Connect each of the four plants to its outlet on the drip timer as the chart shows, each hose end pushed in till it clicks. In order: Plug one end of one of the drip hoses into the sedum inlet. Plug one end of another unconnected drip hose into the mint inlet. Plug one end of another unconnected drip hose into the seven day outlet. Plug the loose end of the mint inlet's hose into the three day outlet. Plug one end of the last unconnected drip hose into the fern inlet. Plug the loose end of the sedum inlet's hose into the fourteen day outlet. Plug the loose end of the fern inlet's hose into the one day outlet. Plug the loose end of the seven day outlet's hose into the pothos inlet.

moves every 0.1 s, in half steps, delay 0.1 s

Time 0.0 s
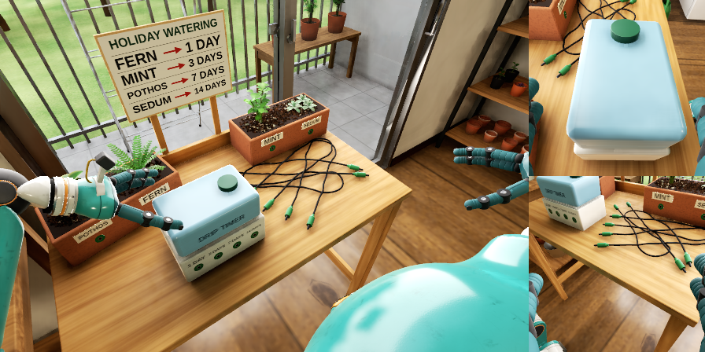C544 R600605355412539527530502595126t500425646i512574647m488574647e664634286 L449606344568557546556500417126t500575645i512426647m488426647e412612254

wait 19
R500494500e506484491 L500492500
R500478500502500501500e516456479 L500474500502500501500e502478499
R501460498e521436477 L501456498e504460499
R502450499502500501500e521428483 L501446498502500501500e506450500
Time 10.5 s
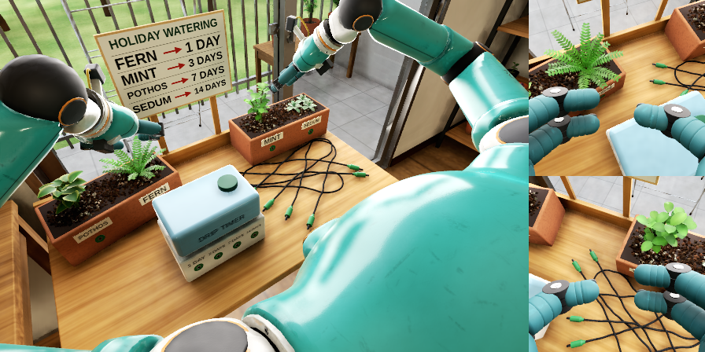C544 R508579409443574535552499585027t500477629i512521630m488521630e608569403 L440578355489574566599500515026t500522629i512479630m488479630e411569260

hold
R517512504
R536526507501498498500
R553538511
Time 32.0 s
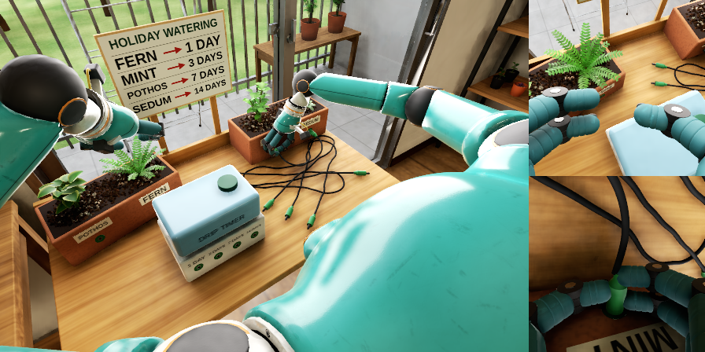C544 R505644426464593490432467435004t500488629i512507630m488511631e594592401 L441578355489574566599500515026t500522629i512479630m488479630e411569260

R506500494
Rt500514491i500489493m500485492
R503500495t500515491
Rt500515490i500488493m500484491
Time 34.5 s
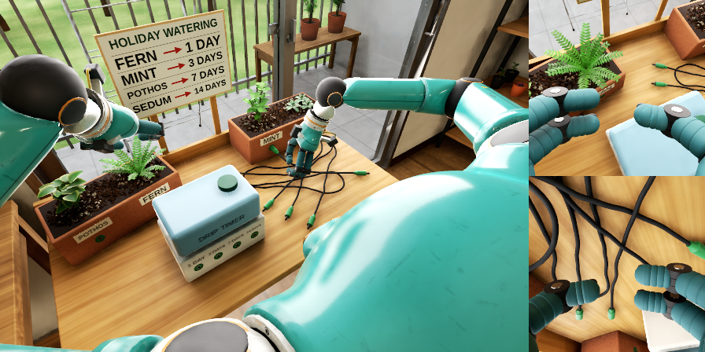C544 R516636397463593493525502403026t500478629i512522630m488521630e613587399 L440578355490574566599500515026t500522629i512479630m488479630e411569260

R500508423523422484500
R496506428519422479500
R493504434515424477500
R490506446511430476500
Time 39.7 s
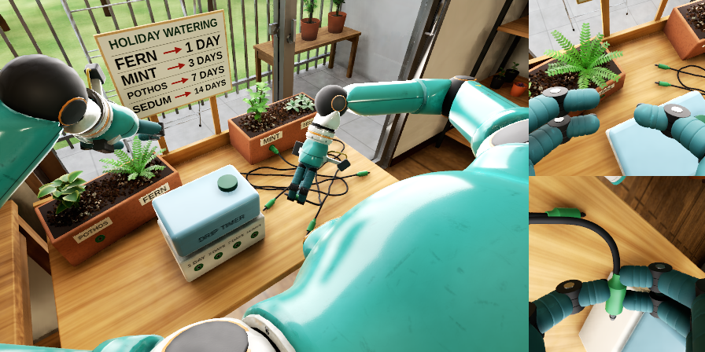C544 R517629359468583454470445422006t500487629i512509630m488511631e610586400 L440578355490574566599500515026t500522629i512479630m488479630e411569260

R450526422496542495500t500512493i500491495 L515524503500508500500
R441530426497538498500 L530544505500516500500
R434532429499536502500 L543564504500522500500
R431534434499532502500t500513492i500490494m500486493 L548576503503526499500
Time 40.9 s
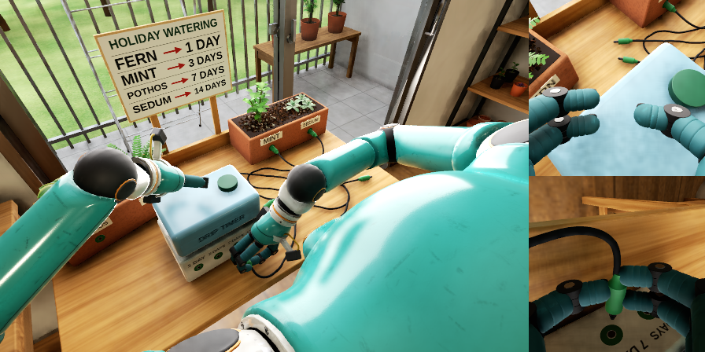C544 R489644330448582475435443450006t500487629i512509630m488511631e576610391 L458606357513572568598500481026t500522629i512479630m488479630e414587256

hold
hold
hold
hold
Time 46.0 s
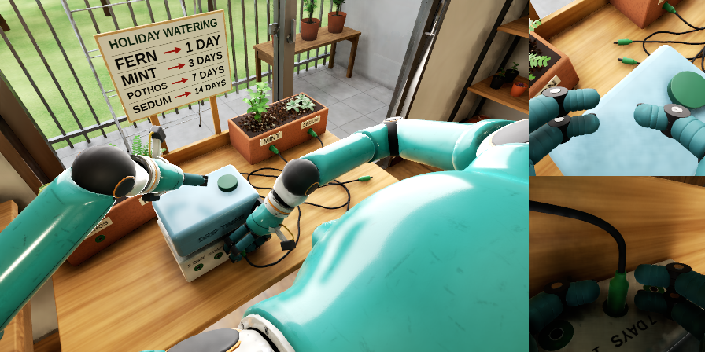C544 R485645338445580479443444440026t500478629i512521631m488521630e578607393 L458605357513572568598500481026t500522629i512479630m488479631e413587256

R537472507
R558466516499500498500
R572466525495498495500
R580464537494498492500
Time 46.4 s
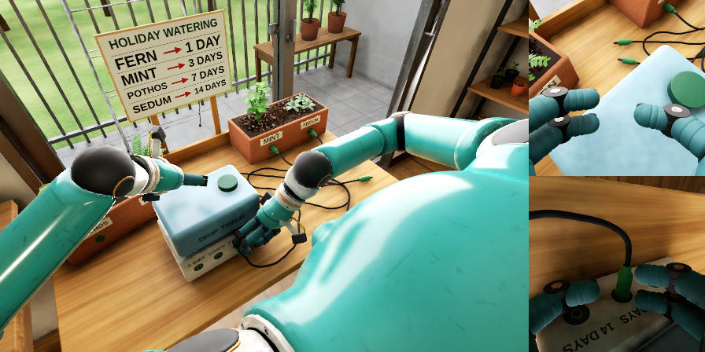C544 R492640339445581478442445440026t500478629i512521631m488521630e584604396 L458605357513572568598500481026t500522629i512479630m488479631e413587256

R579464547492498490500
R572464560494498488500
R561462572497498487500
R544458582501500488500
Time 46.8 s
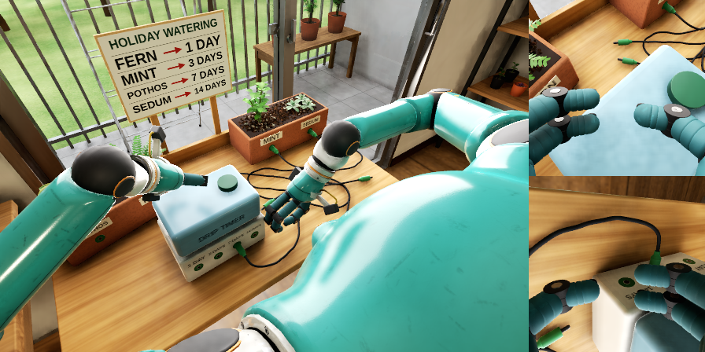C544 R509632350451583474439446442026t500478629i512521631m488521630e603591400 L458605357513572568598500481026t500522629i512479630m488479631e413587256

R533458588505500489500 L501498502
R526458590511502490500 L512492517499502504500
R519458593516504493500 L525486535499502506500
R517460594522506495500 L543492555498504510500
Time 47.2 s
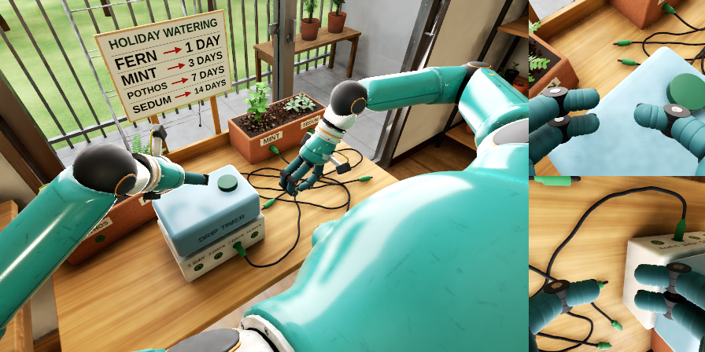C544 R517623368458588478435454440026t500478629i512521631m488521630e614577401 L459604358513572568598501481026t500522629i512479630m488479631e413587259

R517462594524506495500 L555502572496508516500
R517460592527508498500 L560506584492510519500
R515460592531508499500 L563508589487512520500
R511462593535508500500 L570516588478514522500
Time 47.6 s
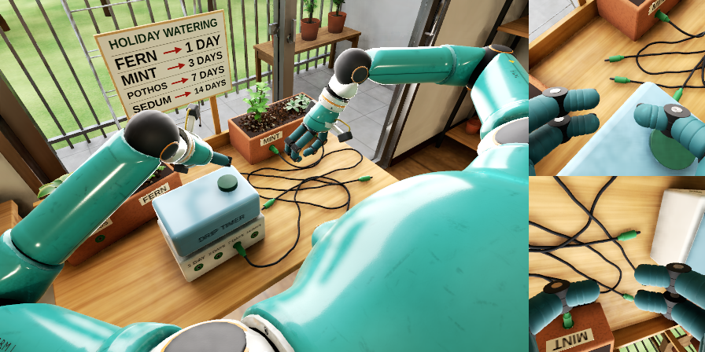C544 R521614389459591495431466437026t500478629i512521631m488521630e619568400 L469604373509576565596510475026t500522629i512479630m488479631e418588283

R509462593534508502500 L570530580470516524500e572462630
R503462593538510503500 L568550559460520521500
R499462590540510503500 L566570536452520520500
R493466583540510505500 L564582509449520515500
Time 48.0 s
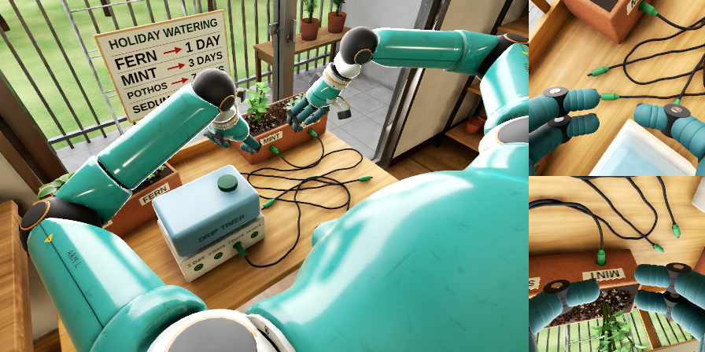C544 R522606410459588522427482434026t500478629i512521631m488521630e621563399 L483611389502589545590518460026t500522629i512479630m488479631e433581311

R492468576538510505500e498490501 L559584487450518511500
R492476562534508506500 L554580472455514508500
R491480547526506504500 L547572464462512505500
R494490525514502501500 L536560467472508504500
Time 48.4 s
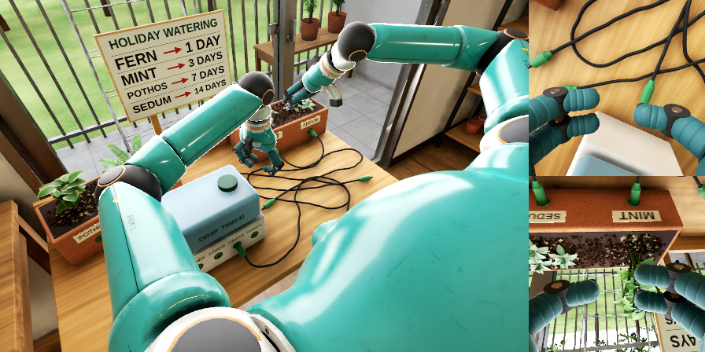C544 R521598427457577548423497436026t500478629i512521631m488521630e620562399 L496629387497600509582507444026t500522629i512479630m488479631e450583325

R496496507506500501500 L524546475483504502500
L511526486
L503508495498500500500
hold
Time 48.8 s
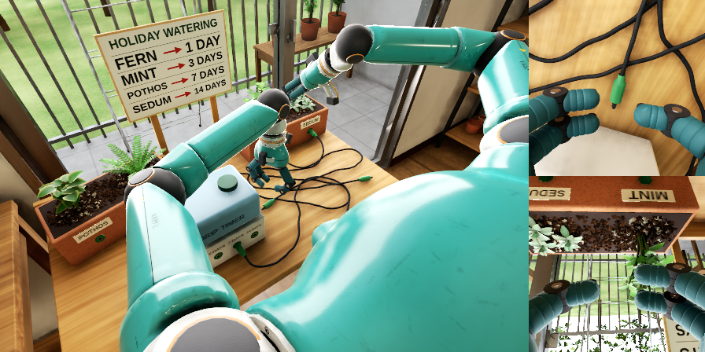C544 R520597430457573553422500437026t500478629i512521631m488521630e619562400 L502639382496600495580500440026t500522629i512479630m488479631e456587328

hold
L499520498500510500500
L495538495500518500500
L493546494500520498500
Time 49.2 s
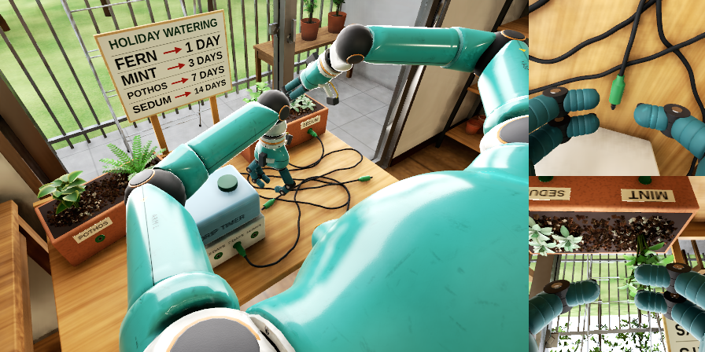C544 R520597430457573553422500437026t500478629i512521631m488521630e619562400 L502641381496600495578500438026t500522629i512479630m488479631e456588327

L495544495502520499500
L497542495
L499538498500504500500
L500522500
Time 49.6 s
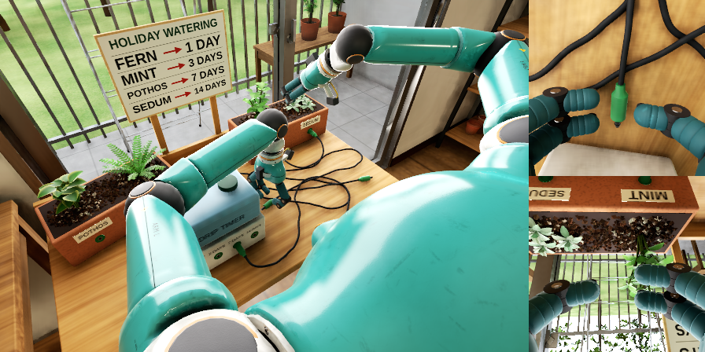C544 R520597430457573553422500437026t500478629i512521631m488521630e619562400 L501651380496600496569500428026t500522629i512479630m488479631e455593325

L500508500
hold
hold
hold
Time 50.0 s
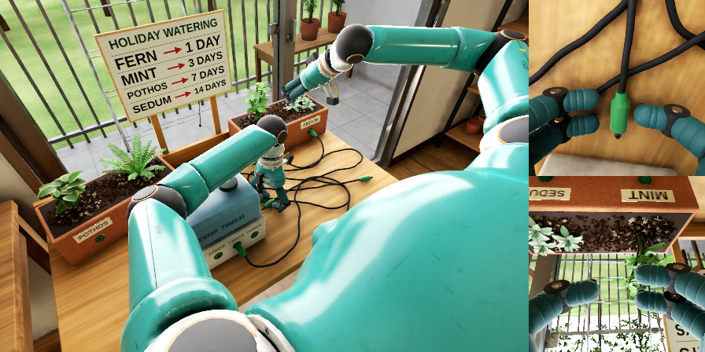C544 R520597430457573553422500437026t500478629i512521631m488521630e619562400 L501653380496600496569500428026t500522629i512479630m488479631e456594325

L502504500t500498500i500502500m500503499
L502506500502502499500t500495500i500504500m500505499e498496501
L502506500m500505500
Li500504501m500505500
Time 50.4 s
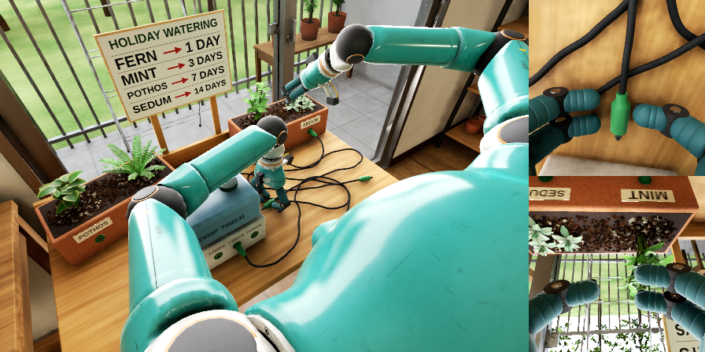C544 R520597430457573553422500437026t500478629i512521631m488521630e619562400 L501654380496600496569500428023t500520629i512480630m488481630e455594325

Lt500497500i500504501m500505500
L502504499i500499501m500505500
Lt500497500m500505500
Lt500497500m500505500
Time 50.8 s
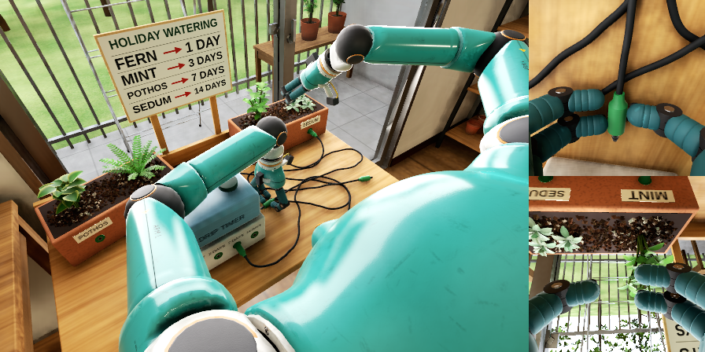C544 R520597430457573553422500437026t500478629i512521631m488521630e619562400 L501654380496600497569501427015t500516629i512483630m488486630e455593325

Lt500498498i500502500m500502498
Lt500492495i500508498m500507496
Lt500486491i500513495m500512493
Lt500486491i500513495m500512493
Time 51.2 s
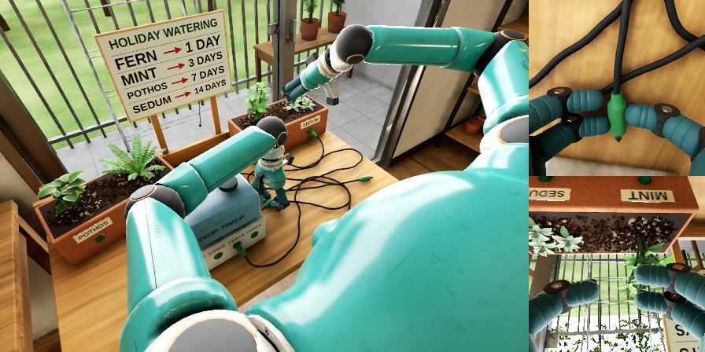C544 R520597430457573553422500437026t500478629i512521631m488521630e619562400 L501654380496600497569501427011t500514628i512483629m488489630e455593325

Lm500513493
Lt500487492i500511495
hold
Lt500486491m500514493
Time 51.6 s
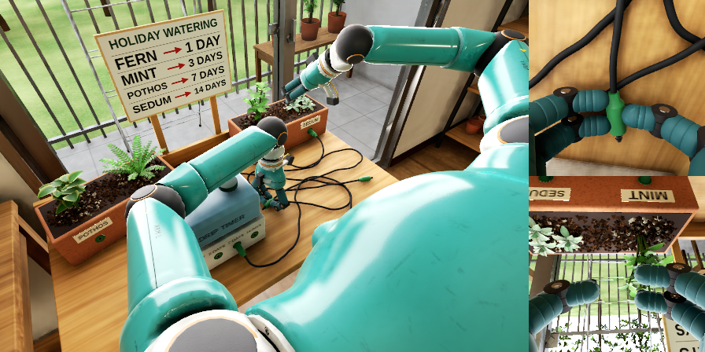C544 R520597430457573553422500437026t500478629i512521631m488521630e619562400 L501654380496600497569500427008t500513628i512486629m488489630e455594325

hold
hold
L507480497
L515456497
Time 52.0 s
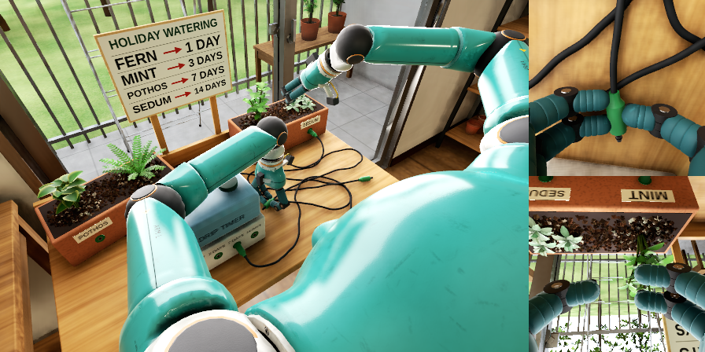C544 R520597430457573553422500437026t500478629i512521631m488521630e619562400 L501654380496600497569500427008t500513628i512486629m488489630e455593325

L528432494498508489500
L544420490499518479500
R500500500 L550414487500530465500
L555414484502540455500
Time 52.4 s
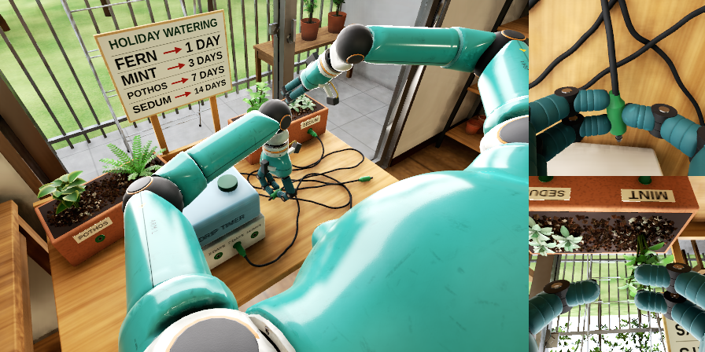C544 R520597430457573553422500437026t500478629i512521631m488521630e619562400 L508641379504600496564495423008t500513629i512487629m488489631e455589326

L554416478509546451500
L552416473516550448500
L542422463526556449500
L528432451538560451500
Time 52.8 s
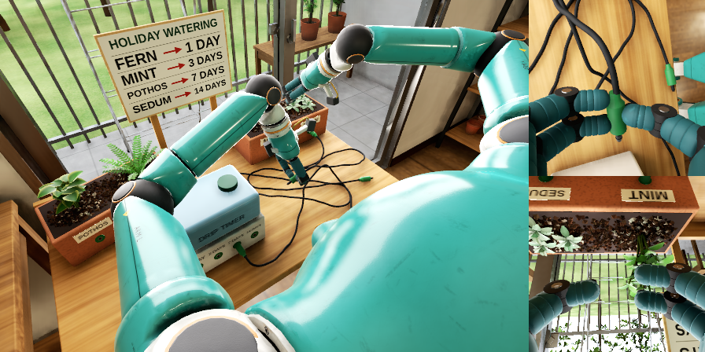C544 R520597430457573553422500437026t500478629i512521631m488521630e619562400 L520622374537593496530484406008t500513629i512487629m488489631e451590324

L501454434550562460500
L475476422558558472500
L454502415559552487500
L440522416556544497500
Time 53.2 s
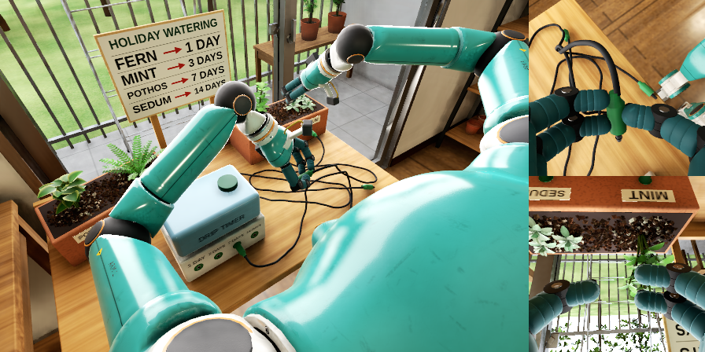C544 R520597430457573553422500437026t500478629i512521631m488521630e619562400 L522611361561579504485517403008t500513629i512487629m488489631e441600311

L432536420550536506500
L429546426544532512500
L427552434541528516500
L428556438539524519500
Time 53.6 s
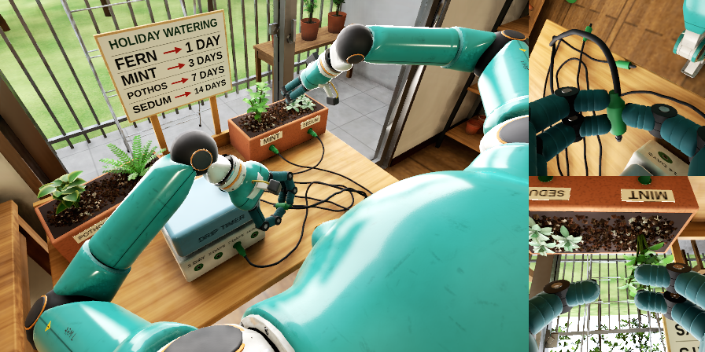C544 R520597430457573553422500437026t500478629i512521631m488521630e619562400 L508618344562577516458550425008t500513629i512487629m488489631e428608285

L429562444536522523500
L429566451535522525500
L432566457533520526500
L438562465529518527500
